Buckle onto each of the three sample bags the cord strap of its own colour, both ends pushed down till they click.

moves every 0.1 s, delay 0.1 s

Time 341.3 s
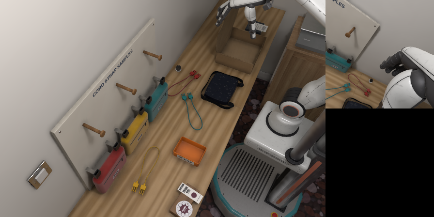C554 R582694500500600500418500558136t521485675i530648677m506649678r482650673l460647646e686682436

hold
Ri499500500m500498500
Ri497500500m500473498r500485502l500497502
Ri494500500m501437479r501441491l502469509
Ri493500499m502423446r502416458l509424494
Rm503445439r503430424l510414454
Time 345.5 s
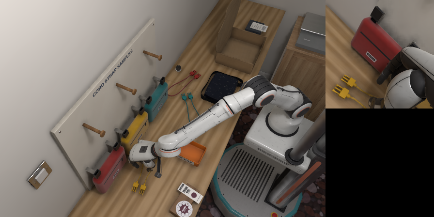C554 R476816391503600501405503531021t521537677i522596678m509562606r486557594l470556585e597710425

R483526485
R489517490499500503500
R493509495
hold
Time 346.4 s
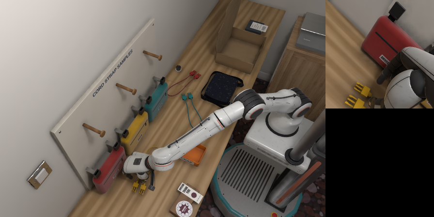C554 R469827384500600500405500531021t521537677i522596678m509562606r486557594l470556585e590724420

R502498501
R502497501
hold
hold
R500501500
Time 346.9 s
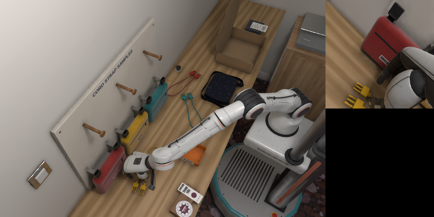C554 R469827384500600500405500531021t521537677i522596678m509562606r486557594l470556585e590723420

R493507495500502500500
R487514491500503500500
R491515493
R498511498
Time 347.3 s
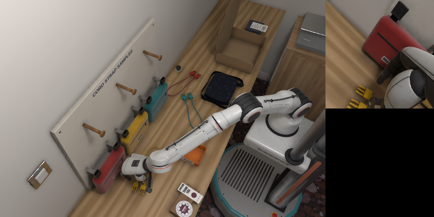C554 R466830382501600500406501533021t521537677i522596678m509562606r486557594l470556585e587730418

R501506500
R502507500
R504507499
R506507499
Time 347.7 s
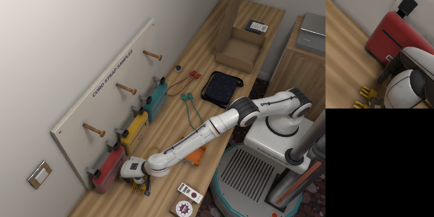C554 R465835382501600500406500533021t521537677i522596678m509562606r486557594l470556585e586733417

R507507498
R507508498
hold
hold
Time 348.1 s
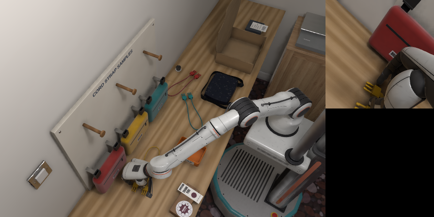C554 R467838381500600500406500533020t521537676i522596678m509562606r486557594l470556585e586733416

hold
Rt500505500i500495500
hold
hold
Rt500504500i500493500
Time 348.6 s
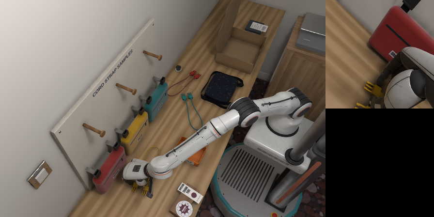C554 R467838381500600500406500533017t521541677i521595678m509562605r486557594l470556585e587732416

hold
Rt500503500i501492499
Rt500504500i501491499
hold
